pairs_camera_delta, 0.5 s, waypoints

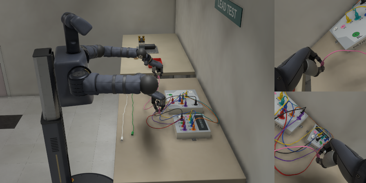R 130 107 1847, 8 96 28, 99 -5 -11, 2, tips 14 34 124, 16 58 126, 7 44 66, -10 41 59, -22 41 53. L 154 -112 2304, 10 82 57, -99 14 -3, 2, tips 14 -35 124, 16 -59 126, 7 -44 66, -10 -42 59, -21 -41 53. Base. Camera 1008, -2 -90 -43

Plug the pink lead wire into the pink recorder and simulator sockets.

R: position x=+70 y=-52 z=+2 rotation rx=+35.8 ry=+2.2 rz=-0.6 grip=-2 thumb thumb_x=+1 thumb_y=+9 thumb_z=-2 index index_x=+1 index_y=-9 index_z=-2 middle middle_x=+0 middle_y=+0 middle_z=-1 ring ring_x=+0 ring_y=+0 ring_z=+0 little little_x=+1 little_y=+0 little_z=-1 | L: position x=+51 y=+8 z=-123 rotation rx=-36.1 ry=-1.9 rz=-3.4 grip=-2 thumb thumb_x=+1 thumb_y=-4 thumb_z=-1 index index_x=+1 index_y=+5 index_z=-1 middle middle_x=+0 middle_y=+0 middle_z=+0 ring ring_x=+0 ring_y=+1 ring_z=+1 little little_x=+0 little_y=+0 little_z=-1 | base forward=+0 left=+0 turn_left=+0.0
